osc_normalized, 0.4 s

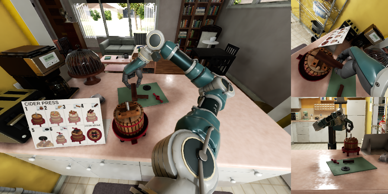R 346 -404 307, 0 2 -100, 80 60 1, 19, tips 15 29 124, 24 63 125, 6 64 125, -10 43 56, -22 42 51. Base. Head -61 41. Camera 92 -80 591, 37 -65 -66, -87 -49 0

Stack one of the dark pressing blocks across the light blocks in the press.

[0.020, 0.099, -0.232, -0.004, -0.004, 0.132, 0.90, 0.000, 0.000, 0.000, 0.000, 0.000, 0.000, 0.000, 0.000, 0.000, 0.000, 0.000, 0.000, 0.000, 0.000, 0.000, 0.000, 0.000, 0.000, 0.000, 0.000]
